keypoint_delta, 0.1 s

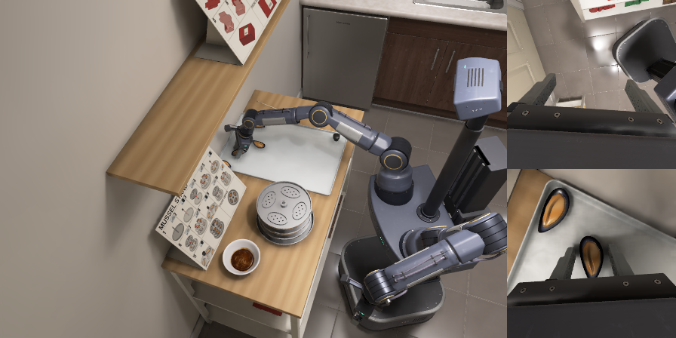R -224 1479 1175, -40 91 -7, -17 0 98, 52. L 228 1322 382, -7 100 5, 57 0 82, 110. Base. Camera 1503, -8 81 58, 100 10 0

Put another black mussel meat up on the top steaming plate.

R500500500496500518503500480 L500500500500500500500500500 B500500500
